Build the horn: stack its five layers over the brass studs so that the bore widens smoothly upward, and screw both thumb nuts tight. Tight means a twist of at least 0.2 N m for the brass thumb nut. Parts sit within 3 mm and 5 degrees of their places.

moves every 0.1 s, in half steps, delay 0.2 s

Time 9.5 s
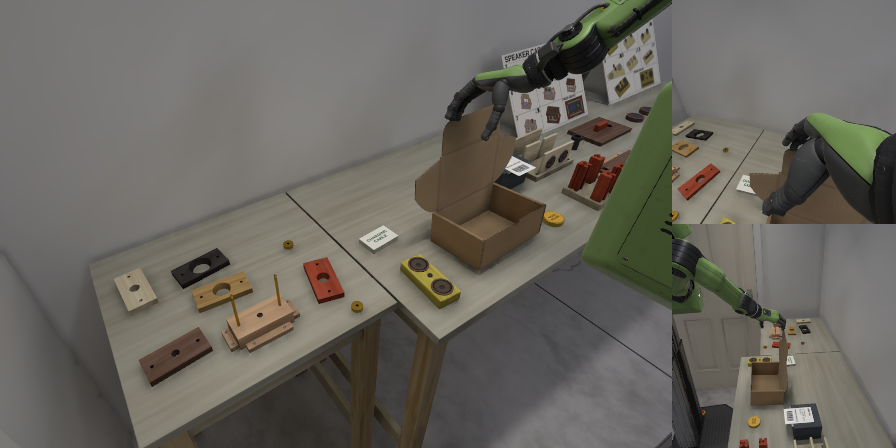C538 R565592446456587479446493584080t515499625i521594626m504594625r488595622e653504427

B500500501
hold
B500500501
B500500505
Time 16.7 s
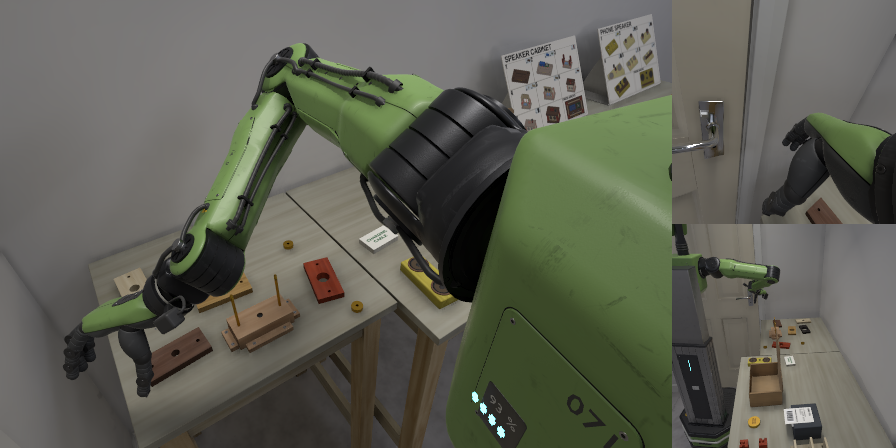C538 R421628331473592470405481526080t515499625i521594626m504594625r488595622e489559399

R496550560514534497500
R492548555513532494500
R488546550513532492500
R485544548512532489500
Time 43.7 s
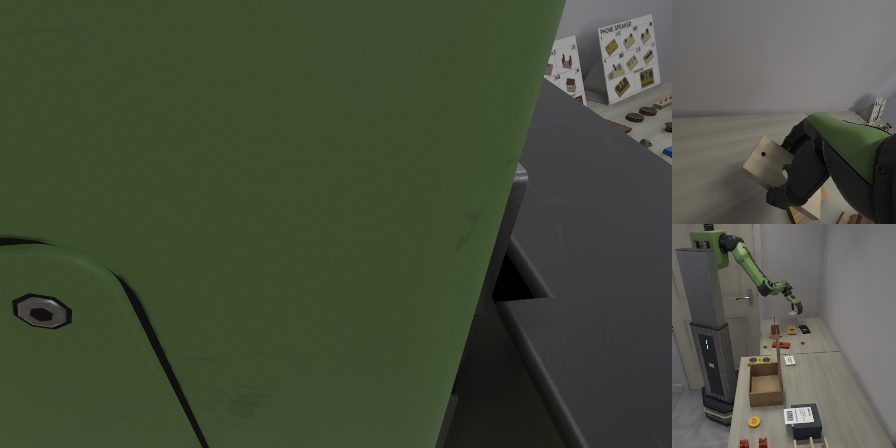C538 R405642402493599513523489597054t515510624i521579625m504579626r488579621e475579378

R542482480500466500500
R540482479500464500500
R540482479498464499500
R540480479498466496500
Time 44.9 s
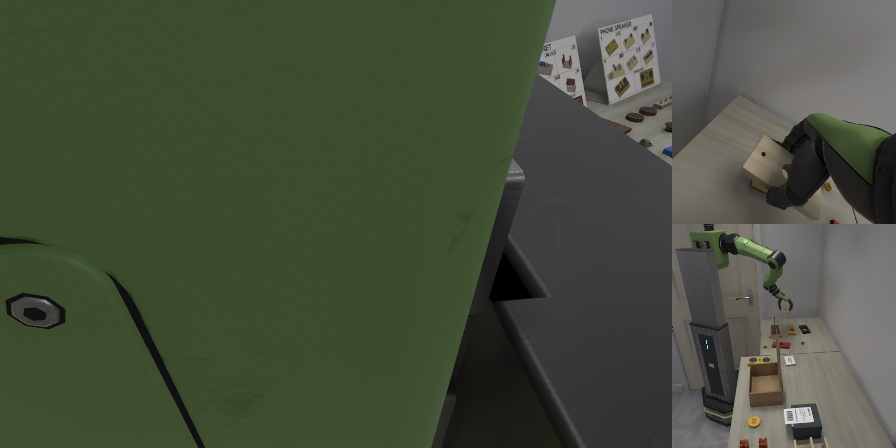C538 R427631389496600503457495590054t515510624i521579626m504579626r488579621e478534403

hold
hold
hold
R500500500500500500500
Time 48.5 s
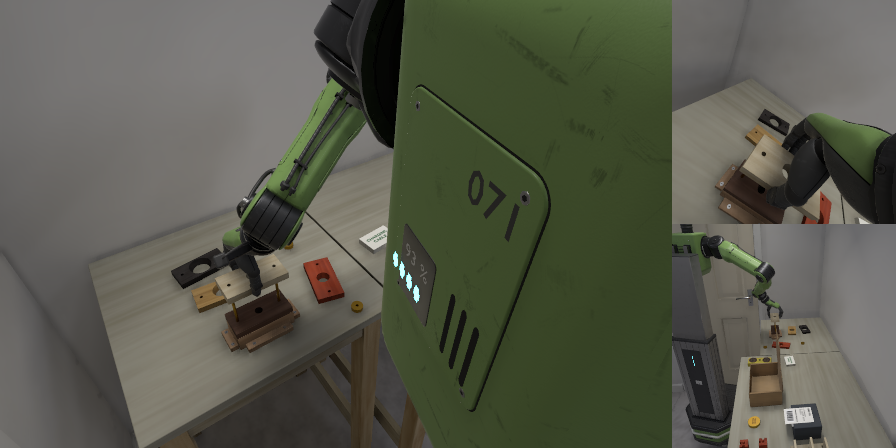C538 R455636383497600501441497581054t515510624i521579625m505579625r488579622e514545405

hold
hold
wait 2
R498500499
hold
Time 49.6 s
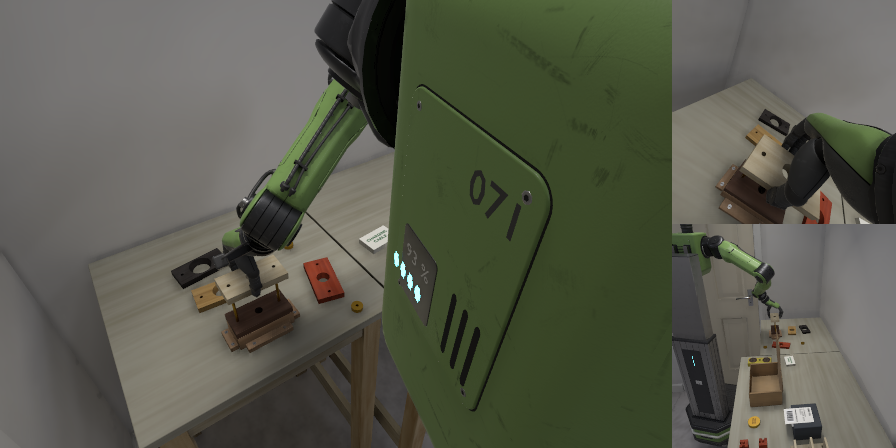C538 R455637383497600501442497581054t515510624i521579625m505579625r488579622e515547404

R501508498
R500508500
R500506500
R500506500500500500500
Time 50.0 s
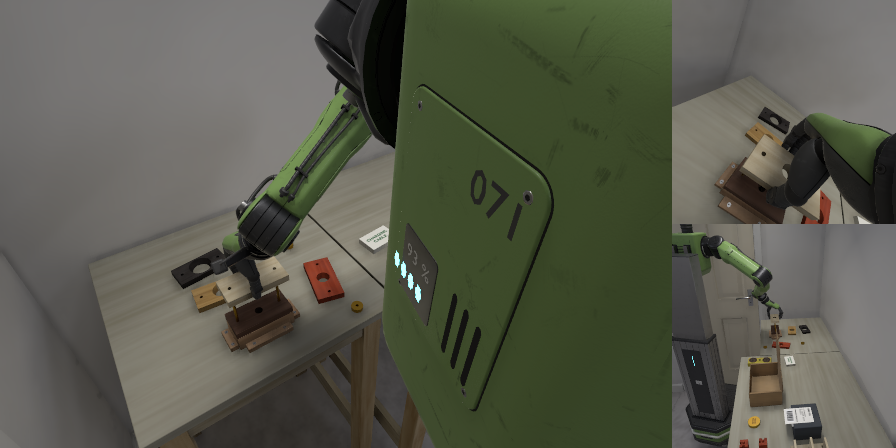C538 R455639383499600503442498581054t515510624i521579625m504579625r488579622e518551403

R498506499
R498504499500500500500
hold
hold
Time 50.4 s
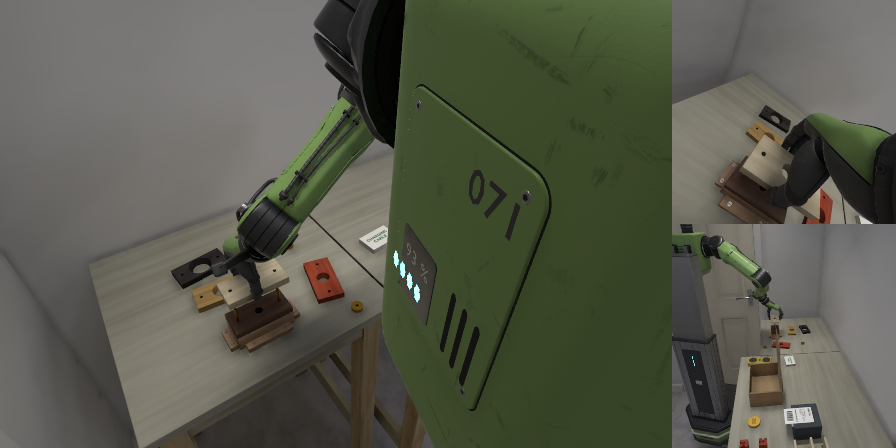C538 R455640383500600502442498581054t515510624i521579626m504579625r488579622e519553402

hold
R501504498
R501516498e500518500
R500532500e499532502
R502546501e504546498
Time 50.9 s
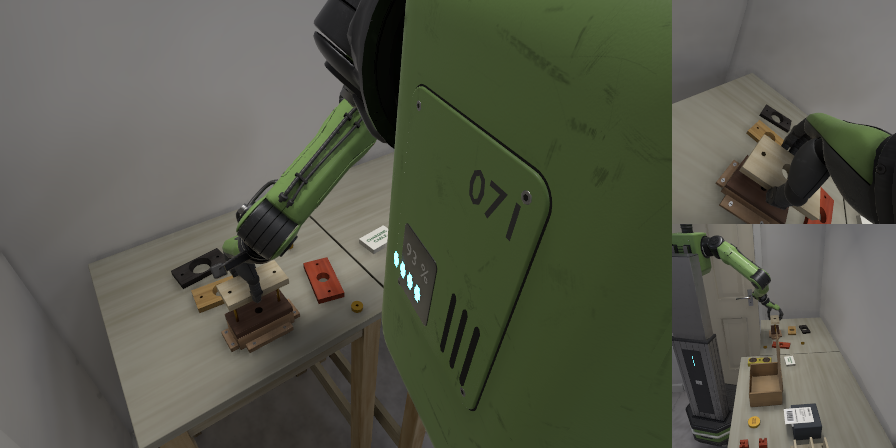C538 R455642383500600502442498582054t515510624i521579626m504579625r488579622e519555401

R500554500e507556493
R501552498e507556493
R501544498e501546498
R501532498e494532506
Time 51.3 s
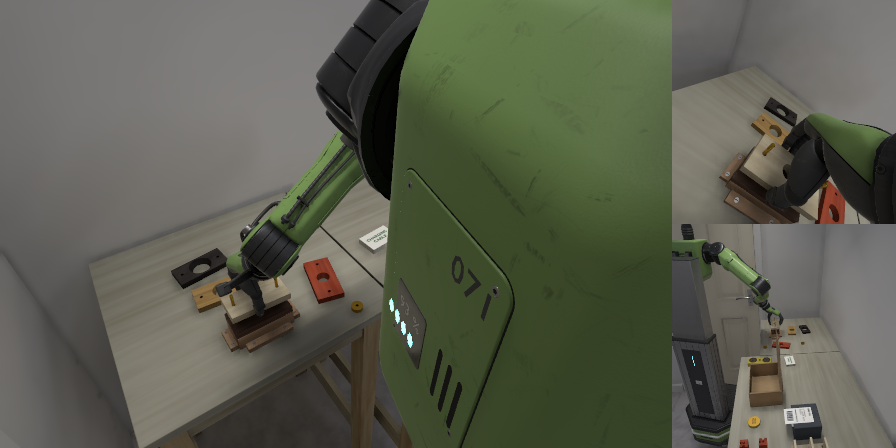C538 R455653383501600502442499582054t515510624i521579626m504579625r488579622e520566401

R501516498e493514507
hold
hold
Rt501520498i499490499m500493498
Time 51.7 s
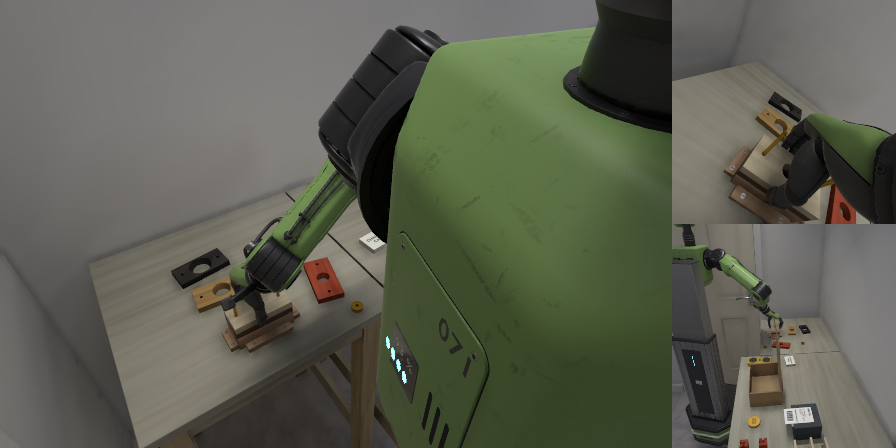C538 R455657383500600502442498581054t515510624i521579626m504579625r488579622e519570402

Rt500508500i500496500m500497500r500499500
Rt500499500i500501500m500501500r500501500
Rt500498500i500502500m500502500r500502500
Rt500497500i500503500m500503500r500503500
Rt500496500i500503500m500503500r500504500
Rt500491500i500510500m500510500r500512500
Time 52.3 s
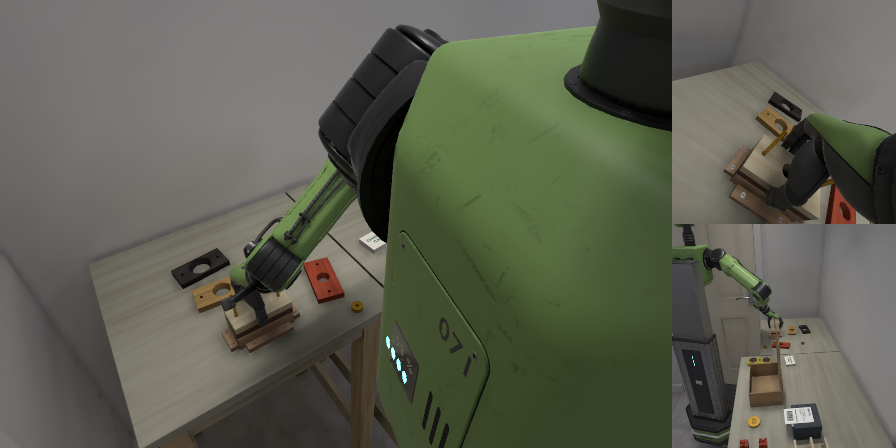C538 R455657383500600502442498581059t515508624i521582626m504581625r488581622e519570402

Rt500493500i500510500m500511500r500511500
Rt500496500m500508500
hold
Rt500501500
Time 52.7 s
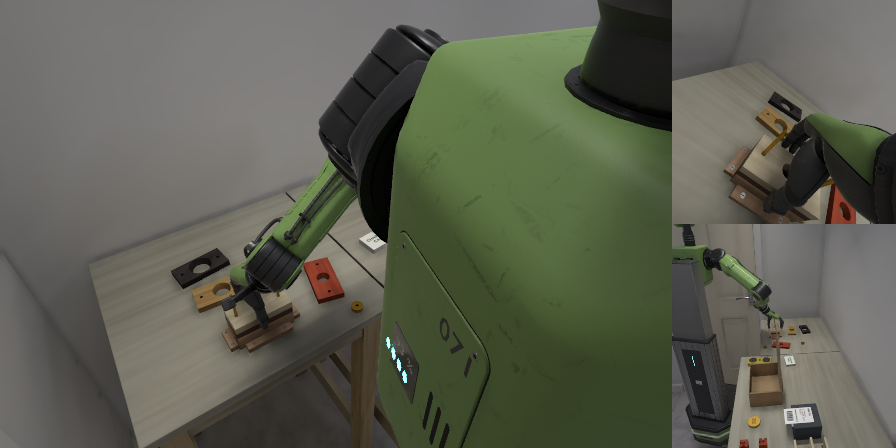C538 R455657383500600502442498581077t515500624i521592626m504592626r488592622e519570402

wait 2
R500498500
R500486500e501488498
R500470500e502472497
R500456500e499456502
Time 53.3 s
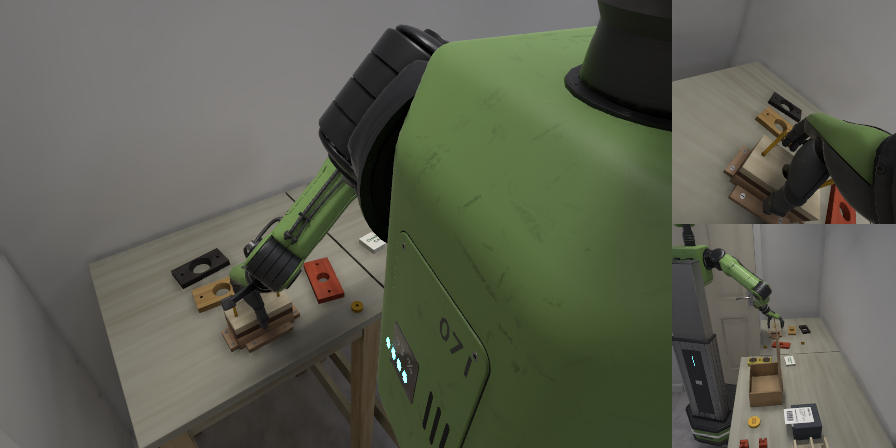C538 R455656383500600502442498581078t515500624i521593626m504593625r488593622e519569402

R500448500e494446506
R500446500e494446506
R500452500e497454501
R500460500e504464498
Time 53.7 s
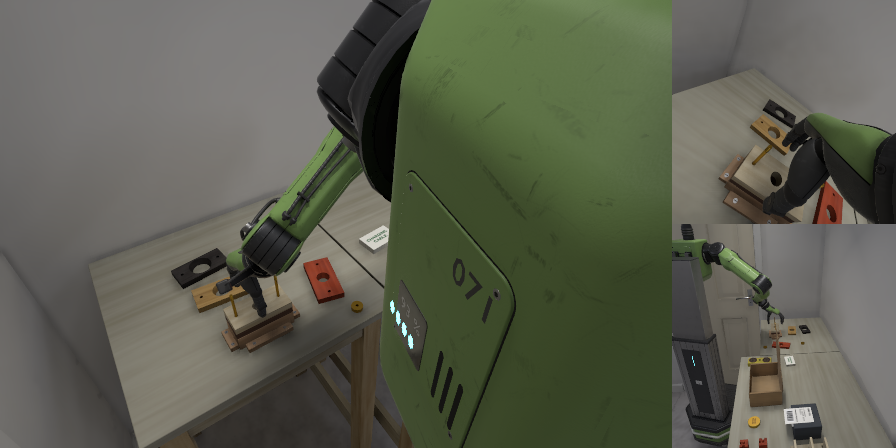C538 R455645383499600503442498581078t515500624i521593626m504593625r488593622e518558403

R500472500e510476492
R500486500e506490494
hold
hold
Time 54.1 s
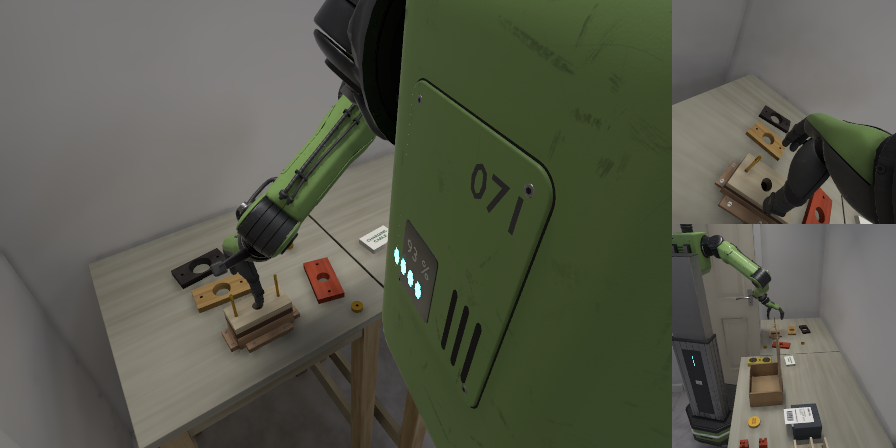C538 R455639383500600502442498581078t515500624i521593626m504593625r488593622e519552402

B500500499
B500500492
B500500479
B500500464
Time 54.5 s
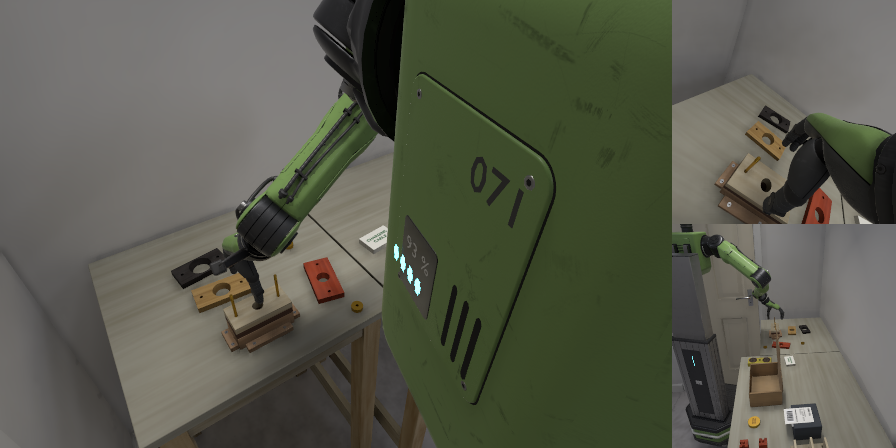C538 R456639384500600502443498582078t515500624i521593626m504593625r488593622e520552402

R503500502 B500500451
B500500441
B500500434
B500500429
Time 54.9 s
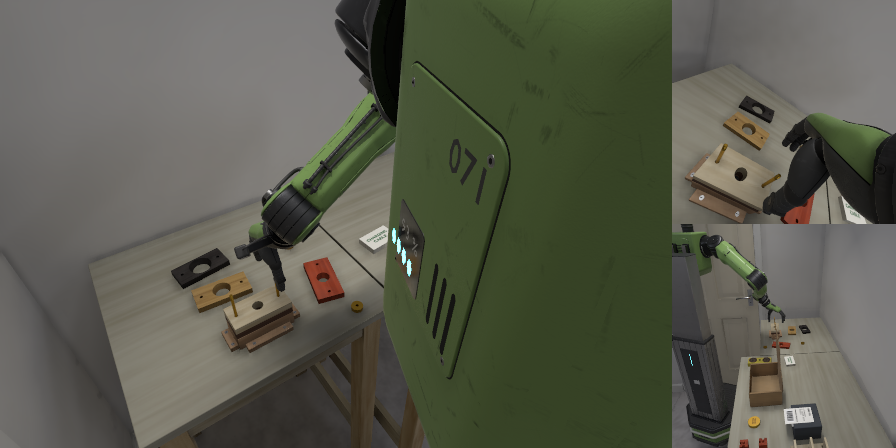C538 R470639395500600502455498589078t515500624i521593626m504593625r488593622e536551404

B500500428
B500500431
B500500437
B500500444
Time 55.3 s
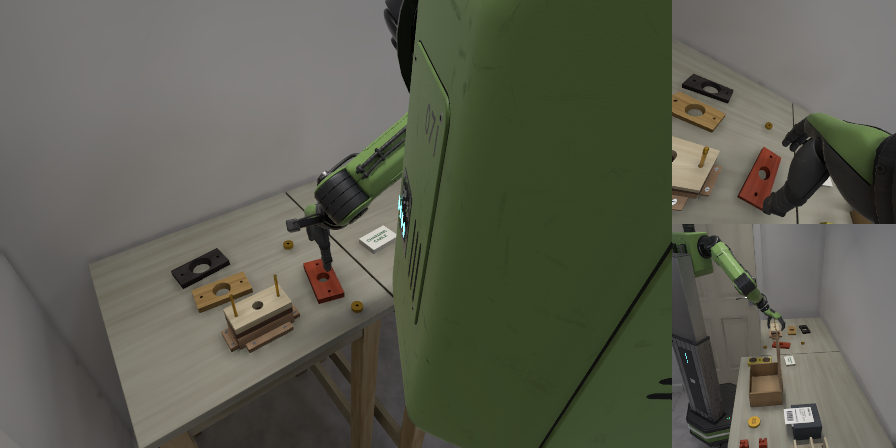C538 R495639407501600502475498597078t515500624i521593626m504593625r488593622e560551402

B501500455
B501500469
B500500484
R497500498
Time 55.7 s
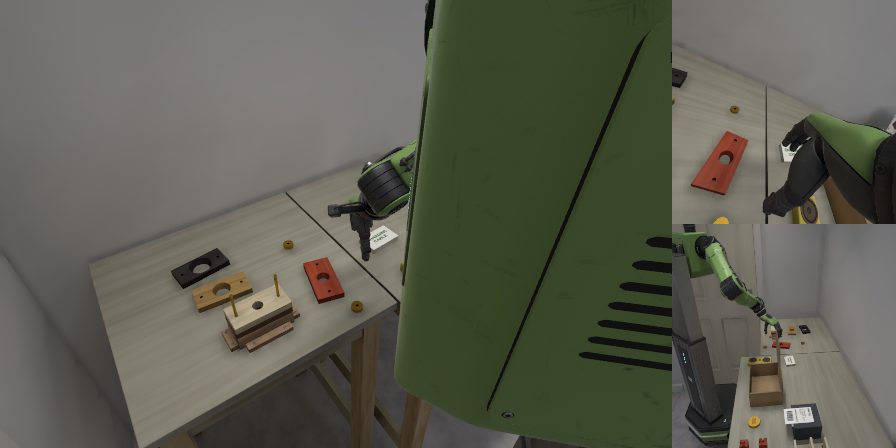C538 R512639412501600502489498599078t515500624i521593626m504593625r488593622e576551398

R497500498
hold
hold
hold
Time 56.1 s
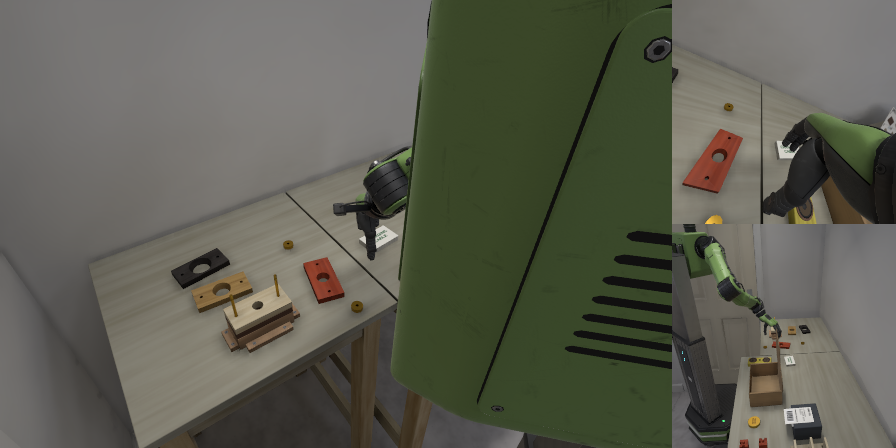C538 R512639412501600502490498599078t515500624i521593626m504593625r488593622e577552397

R484492509504506501500t500499500i500501500m500501500r500501500
R466482523510512499500
R448470535516518498500
R436458546517524497500
